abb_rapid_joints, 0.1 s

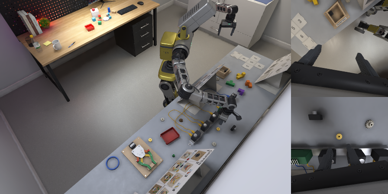R joints 97 74 -109 83 -86 78 26, 432 -480 126, -1 0 -100, -29 -96 0, 38. L joints 118 61 -90 112 112 -107 -25, 370 260 348, 0 0 -100, -98 -18 0, 95. Torso joints 437. Base. Camera 165 -1297 1303, -21 59 -78, 96 28 -5
T_ROB_R: MoveAbsJ [96.8,73.6,-109.5,82.9,-86.4,77.8,25.7], vmax, fine, tool0;
T_ROB_R: g_MoveTo 37.5;
T_ROB_L: MoveAbsJ [117.8,60.5,-90.5,111.6,112.1,-106.6,-25.4], vmax, fine, tool0;
T_ROB_L: g_MoveTo 94.7;
Set_torso [437.3];
Set_base [0.0,0.0,0.0];

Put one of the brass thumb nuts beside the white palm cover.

T_ROB_R: MoveAbsJ [92.6,72.1,-111.6,81.0,-86.1,71.1,23.4], vmax, fine, tool0;
Set_base [-0.3,0.0,0.0];
